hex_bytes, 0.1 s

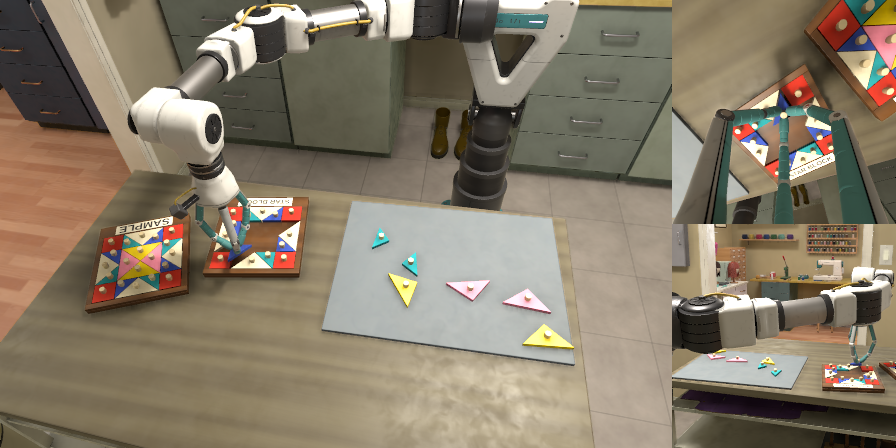R -252 705 602, 0 100 0, -41 0 91, 7, tips 0 -10 198, 8 5 198, -8 5 198. Base. Camera 758, -5 73 68, 100 7 0

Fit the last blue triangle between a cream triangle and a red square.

8088078408007FA7E5FFF800800800800800800800800800800800800
